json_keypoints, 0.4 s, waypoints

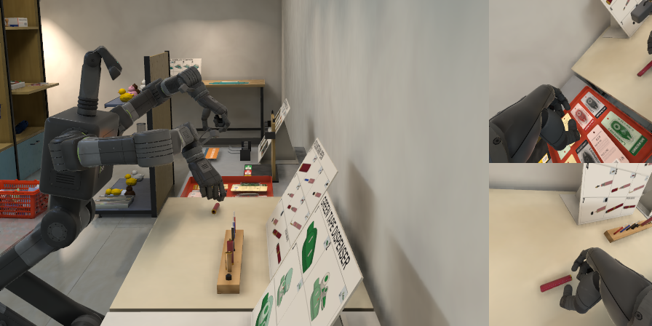R 472 -88 47, 3 31 -95, 66 -72 -22, 17, tips 17 24 106, 17 70 107, 6 43 74, -10 40 66, -22 39 59. L 458 221 204, 0 0 -100, -96 26 0, 10, tips 17 -29 106, 18 -65 108, 6 -43 74, -10 -40 66, -21 -39 60. Base. Camera 643 -1954 582, -4 97 -22, 100 4 -1
{"right": {"points": [467.9, -125.4, 160.6, 459.4, -74.5, 50.7, 484.0, -101.6, 42.6], "thumb": [17.0, 24.1, 106.2], "index": [17.0, 69.9, 107.4], "middle": [6.4, 43.3, 74.0], "ring": [-10.3, 39.8, 66.0], "little": [-21.6, 39.2, 59.4]}, "left": {"points": [458.0, 220.7, 323.5, 443.2, 224.7, 203.5, 472.4, 216.8, 203.5], "thumb": [17.3, -29.0, 106.1], "index": [17.5, -65.2, 107.6], "middle": [6.1, -43.3, 74.2], "ring": [-9.7, -40.4, 66.3], "little": [-21.4, -39.1, 59.8]}, "base": [0.0, 0.0, 0.000]}

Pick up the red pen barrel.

{"right": {"points": [467.1, -122.3, 161.5, 472.4, -67.1, 53.3, 468.5, -103.2, 41.5], "thumb": [16.9, 24.0, 106.1], "index": [17.1, 69.4, 107.5], "middle": [6.4, 43.4, 73.4], "ring": [-9.9, 39.8, 65.6], "little": [-21.4, 39.3, 59.1]}, "left": {"points": [457.9, 221.0, 323.6, 443.7, 224.6, 203.6, 472.6, 216.7, 203.7], "thumb": [17.2, -28.9, 106.2], "index": [17.4, -65.3, 107.6], "middle": [6.1, -43.2, 74.3], "ring": [-9.7, -40.4, 66.4], "little": [-21.2, -38.4, 59.5]}, "base": [0.0, 0.3, 0.000]}
